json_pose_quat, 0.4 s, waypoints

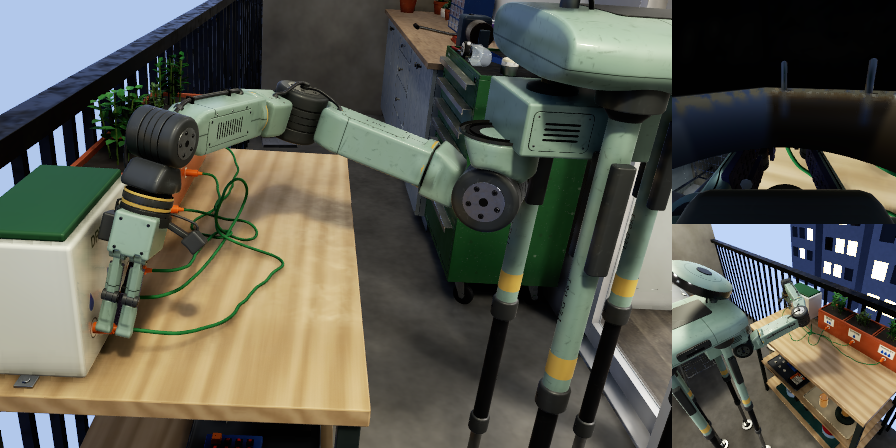R 778 259 63, 22 27 -94, -3 -96 -28, 14. Base. Camera 560 981 539, -7 -91 -41, -100 5 7
{"arm": {"position": [0.778, 0.259, 0.063], "rotation": [0.140, -0.984, 0.029, -0.108], "gripper": 0.014}, "base": [0.000, 0.000, 0.000]}

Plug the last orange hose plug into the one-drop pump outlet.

{"arm": {"position": [0.776, 0.259, 0.063], "gripper": 0.032}}
